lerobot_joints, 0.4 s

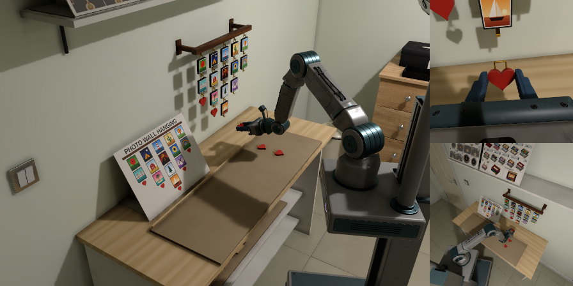R joints 54 57 0 108 -27 -58 6, 520 -480 120, 83 -46 -32, -48 -88 3, 45. Torso joints 598. Base. Camera 388 1290 1061, 13 -85 -50, -99 -14 -1
{"j1.pos": 53.7, "j2.pos": 57.4, "j3.pos": -0.1, "j4.pos": 107.8, "j5.pos": -27.5, "j6.pos": -57.9, "j7.pos": 5.6, "grip.pos": 41, "t1.pos": 597.6, "forward.pos": 0.0, "left.pos": 0.0, "turn_left.pos": 0.0}

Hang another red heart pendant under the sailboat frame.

{"j1.pos": 54.2, "j2.pos": 64.2, "j3.pos": 2.0, "j4.pos": 93.4, "j5.pos": -31.8, "j6.pos": -59.1, "j7.pos": 9.7, "grip.pos": 34, "t1.pos": 597.7, "forward.pos": -0.1, "left.pos": 0.0, "turn_left.pos": 0.0}
